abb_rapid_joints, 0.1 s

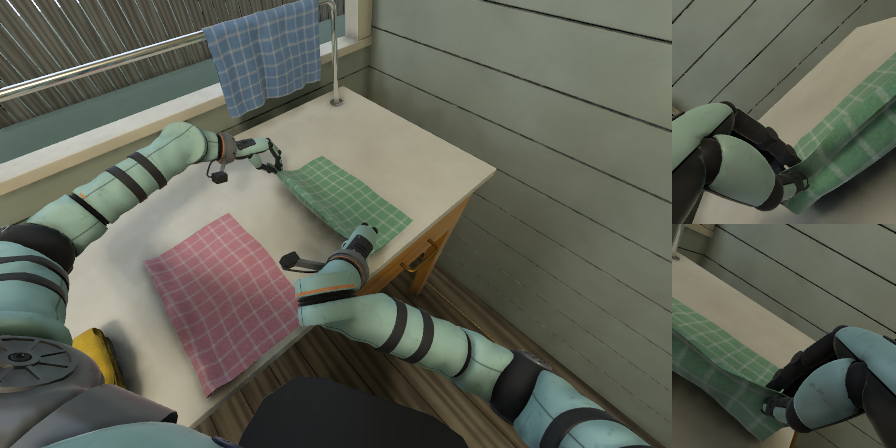R joints 46 0 -64 106 28 -142 149, 420 88 911, 45 16 -88, 84 -41 35, 0, tips 13 34 104, 17 46 106, 3 47 104. L joints 34 65 -25 84 115 -46 -23, 580 335 911, 23 -29 -93, -77 53 -36, 0, tips 15 -33 103, 18 -45 105, 3 -44 105. Torso joints 243. Base. Head 17 46. Camera 134 26 1360, 57 21 -80, 29 -96 -4
T_ROB_R: MoveAbsJ [46.4,-0.4,-63.9,106.0,27.8,-142.5,148.9], vmax, fine, tool0;
T_ROB_R: g_MoveTo 0.2;
T_ROB_R: Set_thumb [13.0,33.6,103.7];
T_ROB_R: Set_index [17.4,45.7,105.5];
T_ROB_R: Set_middle [2.9,47.2,104.4];
T_ROB_L: MoveAbsJ [33.8,64.8,-24.6,84.5,115.1,-46.3,-23.2], vmax, fine, tool0;
T_ROB_L: g_MoveTo 0.0;
T_ROB_L: Set_thumb [14.5,-32.7,103.4];
T_ROB_L: Set_index [18.3,-44.8,105.3];
T_ROB_L: Set_middle [3.3,-43.9,105.0];
Set_torso [242.6];
Set_base [0.0,0.0,0.0];
Set_head [17.3,45.9];

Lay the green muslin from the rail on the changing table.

T_ROB_R: MoveAbsJ [45.0,-2.0,-65.9,104.7,27.3,-143.1,151.0], vmax, fine, tool0;
T_ROB_R: g_MoveTo 0.0;
T_ROB_R: Set_thumb [14.7,46.6,98.2];
T_ROB_R: Set_index [17.2,33.6,100.6];
T_ROB_R: Set_middle [3.2,43.5,102.6];
T_ROB_L: MoveAbsJ [30.7,66.0,-23.8,85.6,115.9,-46.2,-24.6], vmax, fine, tool0;
T_ROB_L: Set_thumb [14.3,-45.9,98.3];
T_ROB_L: Set_index [16.6,-35.2,100.7];
T_ROB_L: Set_middle [3.9,-39.9,102.4];
Set_base [-0.1,0.0,0.0];
Set_head [17.1,45.8];
